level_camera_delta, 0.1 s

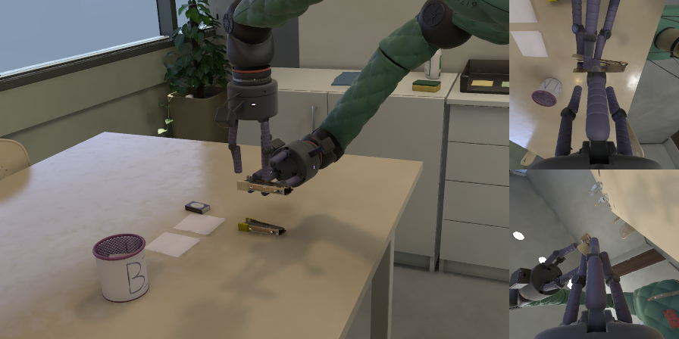R -12 394 949, -59 0 -81, 3 100 -2, 23. L -15 347 921, 0 100 0, 100 0 0, 50. Camera 548, -2 36 93, 100 5 0

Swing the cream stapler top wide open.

R499500500500500500477 L460507509500497500500
